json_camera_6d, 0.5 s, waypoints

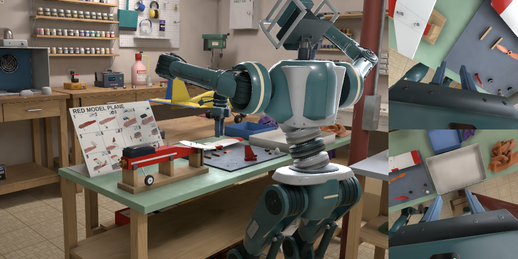R 567 -338 2053, -9 85 52, 75 -28 59, 56. L 108 18 1783, -3 98 19, 40 -17 90, 33. Base. Camera 517, 2 -98 -19
{"right": {"position": [0.567, -0.338, 2.053], "rotation": [-0.650, -0.441, 0.618, 0.755, -0.280, 0.593], "gripper": 0.056}, "left": {"position": [0.108, 0.018, 1.783], "rotation": [-0.916, -0.100, 0.388, 0.400, -0.167, 0.901], "gripper": 0.033}, "base": [0.000, 0.000, 0.000]}

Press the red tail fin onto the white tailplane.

{"right": {"position": [0.567, -0.338, 2.054], "rotation": [-0.650, -0.442, 0.618, 0.755, -0.279, 0.594], "gripper": 0.056}, "left": {"position": [0.252, 0.047, 1.879], "rotation": [-0.978, 0.022, -0.209, -0.209, -0.201, 0.957], "gripper": 0.024}, "base": [0.000, 0.000, 0.000]}
